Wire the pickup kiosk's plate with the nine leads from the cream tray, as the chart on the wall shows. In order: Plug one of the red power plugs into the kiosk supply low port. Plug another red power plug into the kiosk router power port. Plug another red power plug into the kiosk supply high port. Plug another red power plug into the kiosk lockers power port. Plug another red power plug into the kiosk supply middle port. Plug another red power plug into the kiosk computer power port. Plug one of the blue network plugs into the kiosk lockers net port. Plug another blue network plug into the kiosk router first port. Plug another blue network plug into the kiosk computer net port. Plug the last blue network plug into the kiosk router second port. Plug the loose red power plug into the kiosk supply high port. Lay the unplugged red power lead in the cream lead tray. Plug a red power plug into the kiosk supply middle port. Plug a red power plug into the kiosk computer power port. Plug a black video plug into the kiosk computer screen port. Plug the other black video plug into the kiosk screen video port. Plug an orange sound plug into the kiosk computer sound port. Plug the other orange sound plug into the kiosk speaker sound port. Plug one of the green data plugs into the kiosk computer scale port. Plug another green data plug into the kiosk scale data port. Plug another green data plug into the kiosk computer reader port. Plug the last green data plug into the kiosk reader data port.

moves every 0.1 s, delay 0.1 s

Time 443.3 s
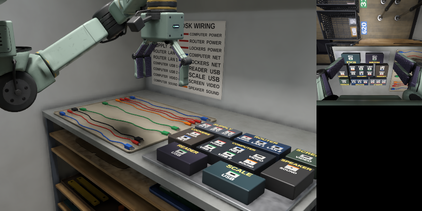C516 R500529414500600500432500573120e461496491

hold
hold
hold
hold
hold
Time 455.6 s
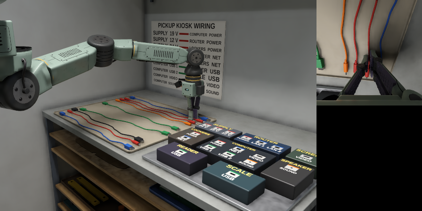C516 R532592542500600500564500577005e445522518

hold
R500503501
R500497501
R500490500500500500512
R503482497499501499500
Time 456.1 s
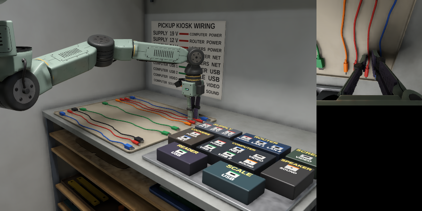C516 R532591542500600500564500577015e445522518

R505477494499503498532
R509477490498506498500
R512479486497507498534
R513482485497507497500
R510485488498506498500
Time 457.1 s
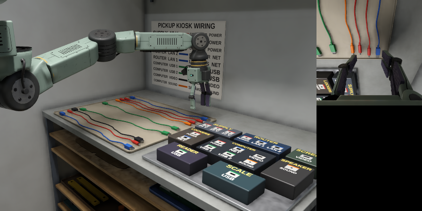C516 R538577535505600495573500568067e448517515

R500498500
R501497500
R501498500500500499500
hold
hold
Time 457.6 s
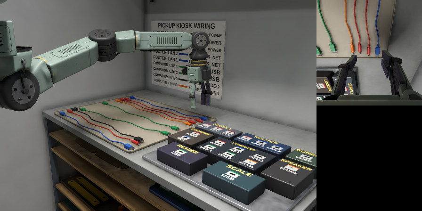C516 R538576535505600495573500568067e448517515

hold
R499504501500500500490
R499509501500500500476
R498513501
R498515501500500501470
R498515502
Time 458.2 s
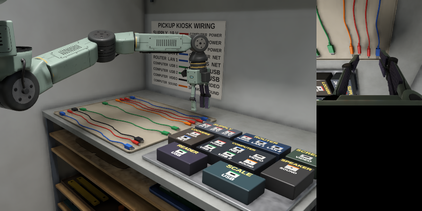C516 R538579535505600495573500568051e447518516

R498515502500500500480
R498513501
R499511501
R500510500
R500509500
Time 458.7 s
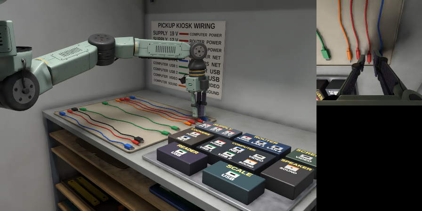C516 R537587536505600495573500568022e446521517

R500508500
R500507500
R500507500
R500506500
hold
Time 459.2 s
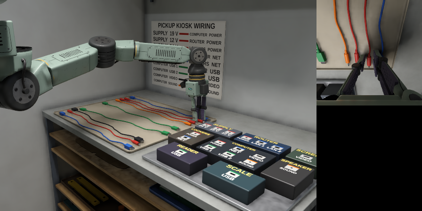C516 R537591536505600495573500568022e447523517

hold
R500501500500500500486
hold
hold
hold
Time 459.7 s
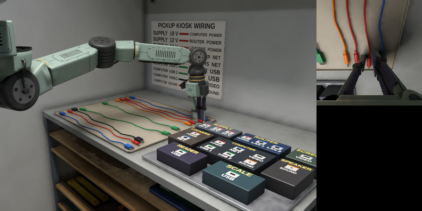C516 R537592536505600495573500568016e446523517

hold
hold
hold
R500501500500500500490
hold
hold
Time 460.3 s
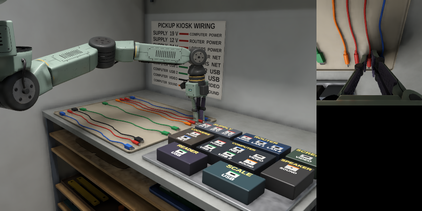C516 R537592536505600495573500568011e446524517

hold
hold
R501492499500503501500
R503484498501505501500
R505476496504508502500
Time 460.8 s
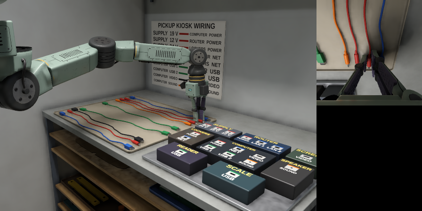C516 R537591536504600495574500567011e447523517

R506474495506510504500
R507474495507512506500
R508475495509513506500
R508476495511513506500
R508476494512514506500
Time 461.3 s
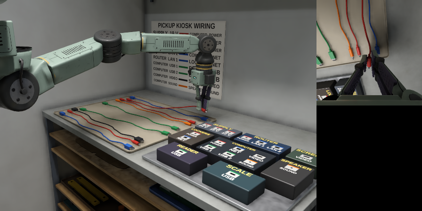C516 R540578534497600505586500552011e454517510

R508478494512514505500
R509478494513515505500
R509478495513514504500
R509478495513514504500
R508477495514514503500
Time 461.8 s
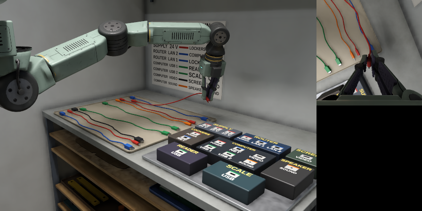C516 R545566531492595529596500527011e460509501

R508478494514514502500
R508480493513514501500e496488498
R508483490513514501500e495495503
R506489485513514500500e493500508
R505495479513515499500e492503510
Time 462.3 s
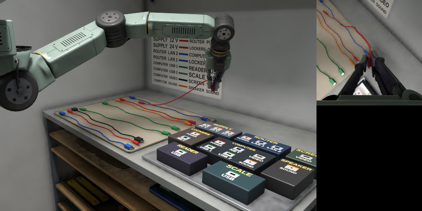C516 R549554527499585553600500501011e459503499

R503500473512515498500e492507512
R501505468512515498500e493506510
R500508465512515497500e495509510
R501508465511515497500e498508507
R501508465511515496500
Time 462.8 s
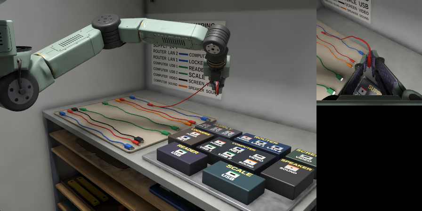C516 R551555513519570569596499474011e455505504

R501508464511515496500e500505502
R501508464511515495500e501511504
R501509464510516494500e502509502
R501508465510515494500
R501508464510515493500
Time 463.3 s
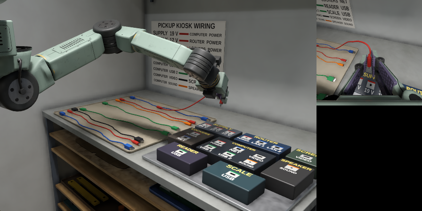C516 R551559494545553572585499448011e455509506

R501509468509514492500
R502511472509513492500
R503514478508509492500
R504516484508506493500e514504488
R505515492507503494500e513503488
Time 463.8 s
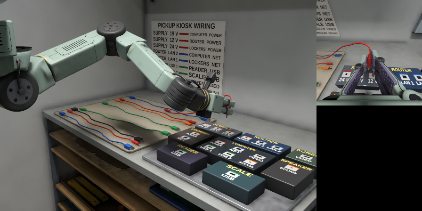C516 R552564477567532567570499429011e459511503

R505512497505502494500e511506490
R502508500
R500503500501500499500
hold
hold
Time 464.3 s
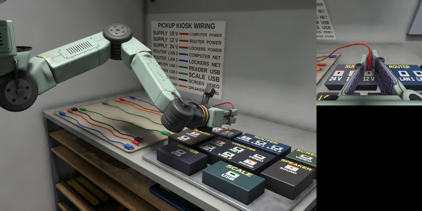C516 R554570475572522566568499427011e464513499

R500506500499500499500
R500512501498500499500
R501513501499500499500
R501510500
R500506500
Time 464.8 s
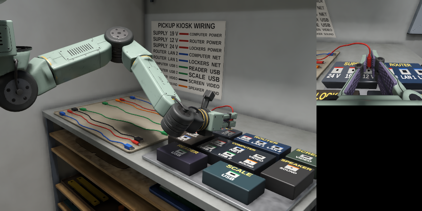C516 R554573476572522566568498427011e465516499

R500504501
R501504501
R501504501
R500504500499500501500
R499505499
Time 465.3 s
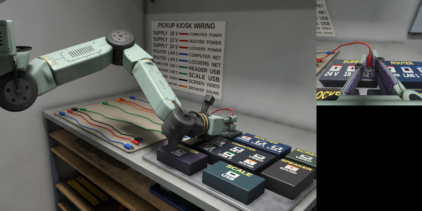C516 R554576476572521566568498427011e465518499

R498505498
R497505496
R497505496
R497505496
hold
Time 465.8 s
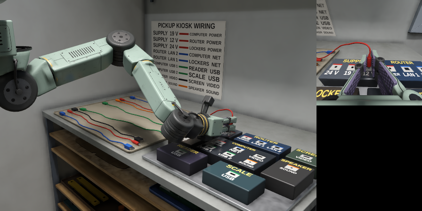C516 R554576476572521567568497427011e466518499

hold
hold
R498507497
R498509498498501503500
R499511498
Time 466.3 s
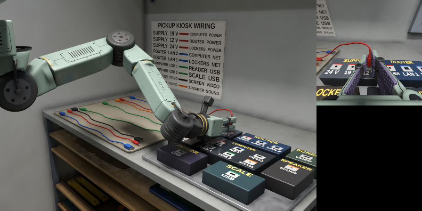C516 R554576475572520567568497427011e466519499

R499511498
R499513498498500503500
R500515499
R500513499498500503500
R500515499
